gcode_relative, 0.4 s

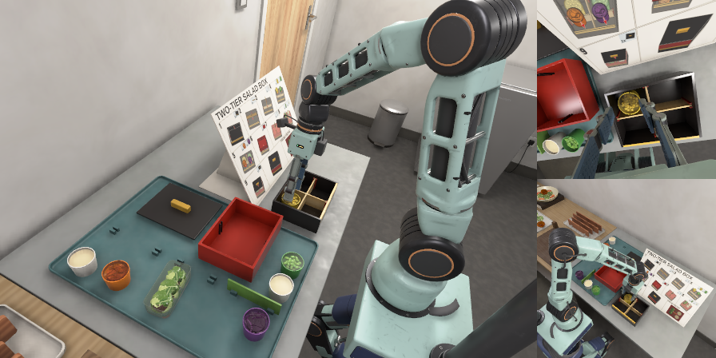R 343 -167 87, 0 13 -99, -2 -99 -13, 56. Base. Camera 207 493 663, 24 -73 -64, -91 -40 12

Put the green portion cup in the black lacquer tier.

G91 G1 X-21.5 Y74.9 Z17.3 A-5.4 B1.4 C-18.3 S69.6
